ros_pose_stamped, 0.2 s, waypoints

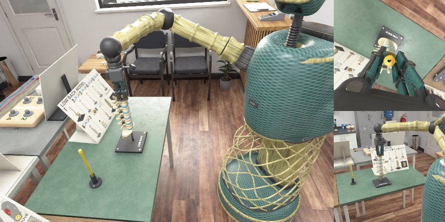R 790 -226 322, -1 1 -100, 31 95 1, 25. Base. Camera 885 669 860, -26 -76 -60, -92 38 -8
pose: {position: {x: 0.7901, y: -0.2264, z: 0.3215}, orientation: {x: -0.157, y: -0.988, z: -0.004, w: 0.004}}
gripper: {position: 0.0251}
base: {forward: 0.0000, left: 0.0000, turn_left: 0.000}

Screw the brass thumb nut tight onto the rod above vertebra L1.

pose: {position: {x: 0.7903, y: -0.2270, z: 0.3214}, orientation: {x: -0.380, y: -0.925, z: -0.001, w: 0.003}}
gripper: {position: 0.0141}
